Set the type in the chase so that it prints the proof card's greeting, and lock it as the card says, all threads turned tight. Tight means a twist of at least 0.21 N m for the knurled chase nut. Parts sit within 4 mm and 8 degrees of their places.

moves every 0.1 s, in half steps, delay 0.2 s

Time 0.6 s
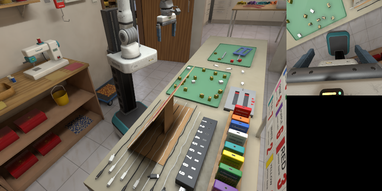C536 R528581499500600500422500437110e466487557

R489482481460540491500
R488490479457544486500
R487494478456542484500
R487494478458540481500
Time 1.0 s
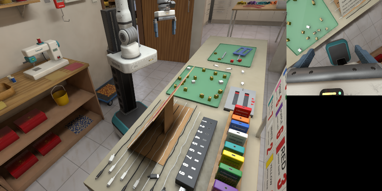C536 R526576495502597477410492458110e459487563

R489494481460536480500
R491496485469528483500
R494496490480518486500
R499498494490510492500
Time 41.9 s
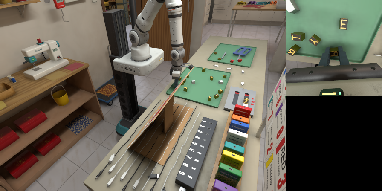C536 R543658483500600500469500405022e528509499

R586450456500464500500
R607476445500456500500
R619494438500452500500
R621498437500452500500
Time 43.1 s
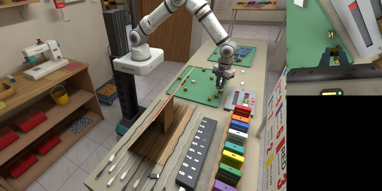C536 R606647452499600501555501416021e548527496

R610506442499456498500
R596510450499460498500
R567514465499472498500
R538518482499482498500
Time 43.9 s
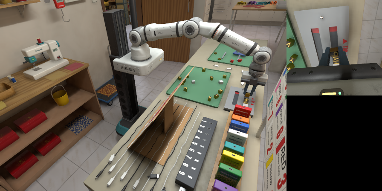C536 R637651436499600500585501448021e564566488

hold
R500510500
R500520500
R500524500
R499518498
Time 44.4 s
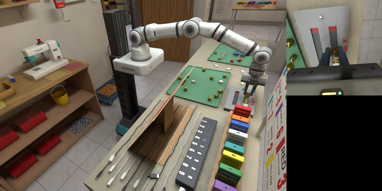C536 R637651436500600500585500448021e564566488

R497514499
R497512499
R498510497
R498508497
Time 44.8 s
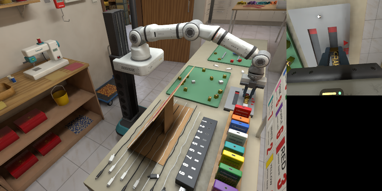C536 R637656436500600500585501448021e565569487

R498504497
hold
hold
R496500498500500500513
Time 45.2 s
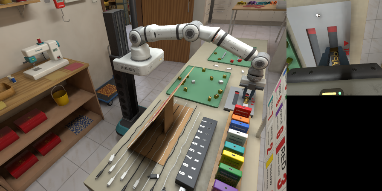C536 R637658436500600500585501448021e565570487

hold
hold
hold
R501498502
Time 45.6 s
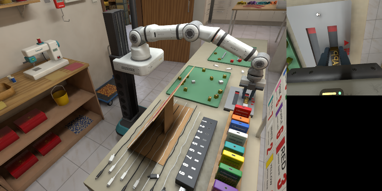C536 R636658435500600501585500448030e565570487

R499488503
R492474507500502500500
R470462520499516498500
R445460537499534498500
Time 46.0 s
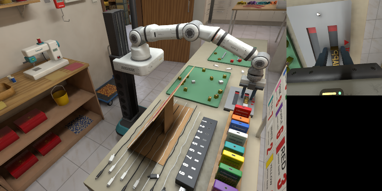C536 R636656435500600501585501447034e564569487

R419470555500556500500
R403486567501572502500
R397496573501580502500
R395498574500582500500
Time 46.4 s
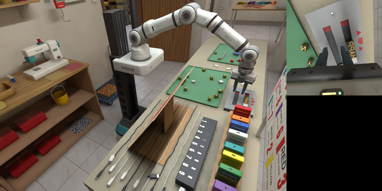C536 R624650444500600500566500425034e559548490

R395500574502580499500
R394502572503580501500
R394502572503580501500
R396500571501582502500
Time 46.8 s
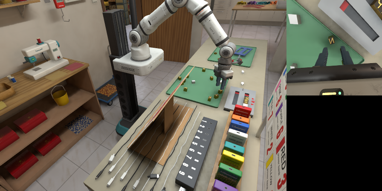C536 R602650459501600500515499401034e549527497

R397500573501582502500
R397500573503580501500
R396502571503580501500
R396504571501580502500
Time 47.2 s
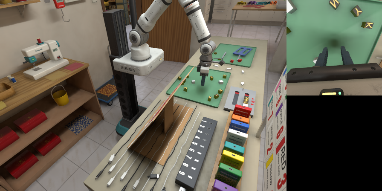C536 R581650473501600500458500409034e540514503

R406508565501574502500
R422514556500562500500
R447518536500544500500
R470520520501528502500
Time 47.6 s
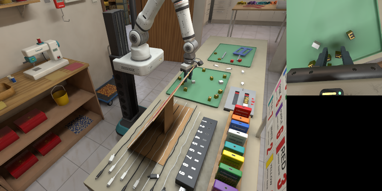C536 R560651487500600500417500444034e532506509

R488514507503514501500
hold
R500500500500500500500
hold
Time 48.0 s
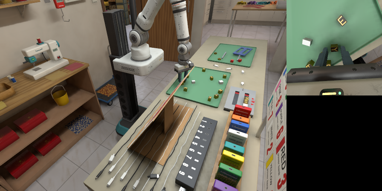C536 R555654491500600500409500459034e532506508

hold
R502510499
R500522500500498500500
R500528500
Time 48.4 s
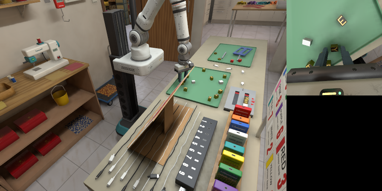C536 R555654491500600500409500459034e532506508

R502524499
R500514500
R500506500
hold
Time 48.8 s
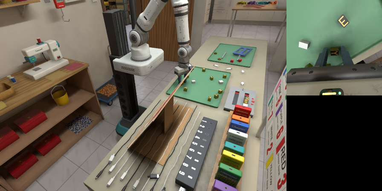C536 R555659491500600500409500458034e535510505

R498500501500500500482
hold
R500500500
hold
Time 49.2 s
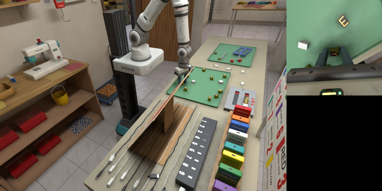C536 R555660491500600500409500458034e536511505

hold
hold
hold
R500500500500500500494
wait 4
R502486499
R505470497500498500500
R521450488500484500500
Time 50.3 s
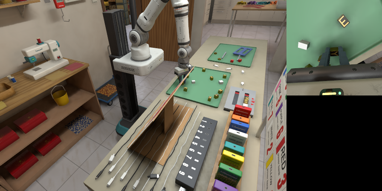C536 R555660491500600500409500458021e536511505

R542438473500464500500
R573450454500442500500
R595472441500428500500
R609490433500422500500
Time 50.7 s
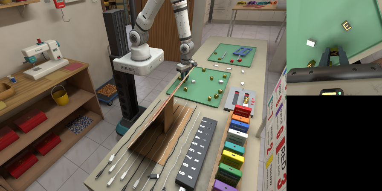C536 R559651488500600500415500448021e531506509

R611496432500422500500
R609498433500420500500
R609498433497420499500
R611500432497420499500
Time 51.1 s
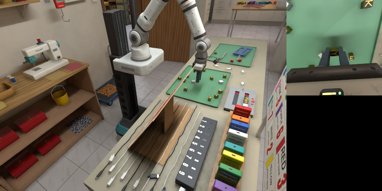C536 R580647476500600501453501412021e538511506

R611498432499420498500
R608498431499420498500
R608500431499420498500
R609500433499420498500
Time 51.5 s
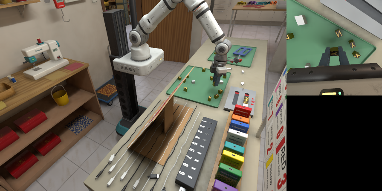C536 R603647462499600500508500400021e548524500

R609502433500422500500
R599506439499428498500
R585512447499438498500
R558514465499454498500
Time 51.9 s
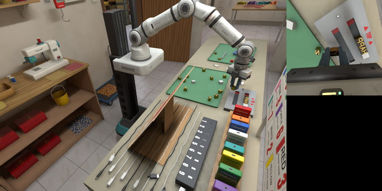C536 R626647448499600501561501421021e559543493

R533518481499470498500
R514510492
hold
hold
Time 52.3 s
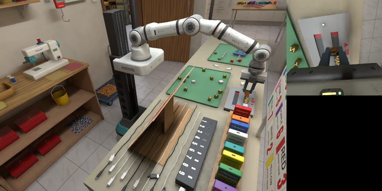C536 R639650440500600501584501446021e565564490

hold
R499510498
R499520498498500501500
R499524498
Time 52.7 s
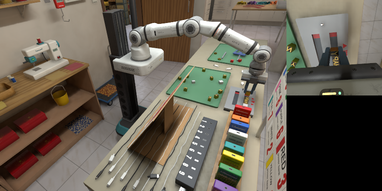C536 R639651440500600500585500447021e565565489

R500520500
R497516499
R496514498
R496510498
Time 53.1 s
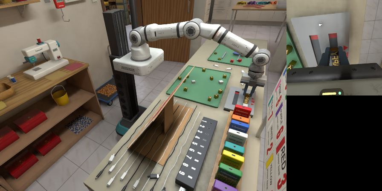C536 R639656440500600500585500447021e566568489

R498506497
R498502497
hold
hold
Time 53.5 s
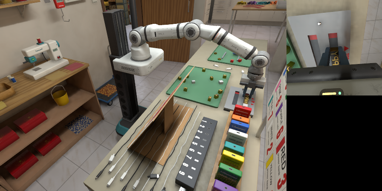C536 R639658439500600500585500447021e566569489

hold
R499500498500500500513
hold
hold
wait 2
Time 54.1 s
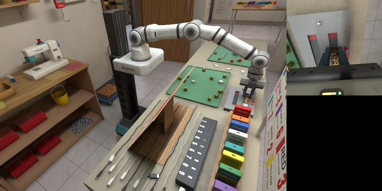C536 R639658439500600500585500447025e566569488

hold
R499492503
R497480507
R491466524500508500500
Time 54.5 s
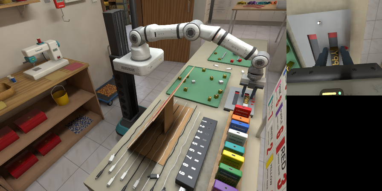C536 R639658439500600500585500447034e566569488

R479458554500526500500
R467464589500544500500
R458480613500560500500
R453494624502568499500
